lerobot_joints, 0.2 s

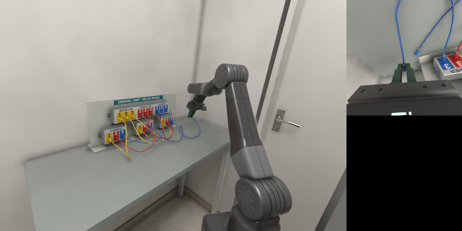R joints -3 45 54 7 57 -18, 770 2 949, 40 13 -91, -31 95 0, 11. Torso joints 345. Base. Camera -253 387 1298, 92 -23 -31, -22 -97 8
{"j1.pos": -3.5, "j2.pos": 44.9, "j3.pos": 54.0, "j4.pos": 7.3, "j5.pos": 56.8, "j6.pos": -17.6, "grip.pos": 10, "t1.pos": 345.3, "forward.pos": 0.0, "left.pos": 0.0, "turn_left.pos": 0.0}

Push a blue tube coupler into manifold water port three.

{"j1.pos": -6.9, "j2.pos": 41.6, "j3.pos": 56.8, "j4.pos": 7.3, "j5.pos": 57.4, "j6.pos": -17.5, "grip.pos": 0, "t1.pos": 345.3, "forward.pos": 0.0, "left.pos": 0.0, "turn_left.pos": 0.0}
